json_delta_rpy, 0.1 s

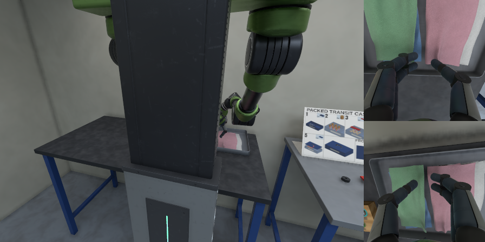R 726 -65 77, 22 11 -97, 2 -99 -11, 26, tips 0 -22 145, 12 21 147, -12 21 147. L 532 -75 75, 17 -5 -98, -1 -100 5, 26, tips 0 22 145, 12 -21 147, -12 -21 147. Base. Camera -477 -129 577, 89 26 -38, 28 -96 1

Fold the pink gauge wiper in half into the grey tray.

{"right": {"position": {"x": -0.1, "y": -0.8, "z": 2.4}, "grip": 0.21}, "left": {"position": {"x": 0.5, "y": -0.4, "z": 3.0}, "grip": 0.21}}
